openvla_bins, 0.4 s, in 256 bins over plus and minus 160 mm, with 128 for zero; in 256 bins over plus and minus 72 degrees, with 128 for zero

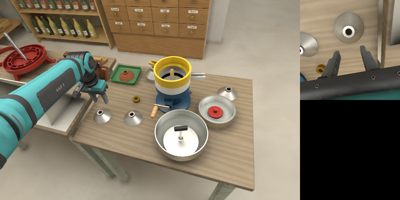R -230 1 857, 13 61 78, -96 -12 26, 46. Camera 721, -12 -62 -78

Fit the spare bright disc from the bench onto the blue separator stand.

123 144 120 127 128 127 107
